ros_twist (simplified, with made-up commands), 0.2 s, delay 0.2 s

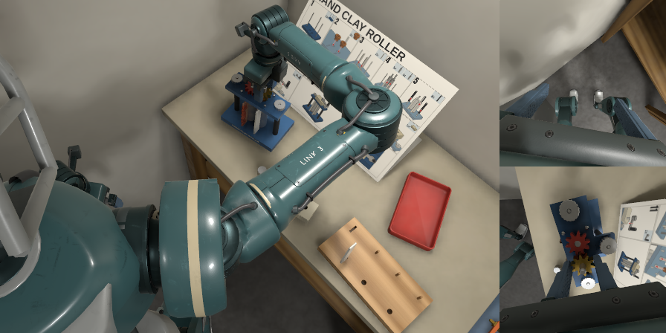R 492 -363 169, 0 0 -100, 75 -66 0, 36. L 295 62 22, 17 -3 -99, -21 -98 -1, 110. Base. Camera -110 -255 981, 44 -6 -89, -8 -100 3

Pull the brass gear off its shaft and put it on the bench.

right_twist: {linear: {x: 0.003, y: -0.001, z: 0.080}, angular: {x: 0.00, y: 0.00, z: 0.00}}
right_gripper: {position: 0.033}
left_twist: {linear: {x: 0.000, y: 0.000, z: 0.000}, angular: {x: 0.00, y: 0.00, z: 0.00}}
left_gripper: {position: 0.110}
cmd_vel: {linear: {x: 0.000, y: 0.000}, angular: {z: 0.00}}
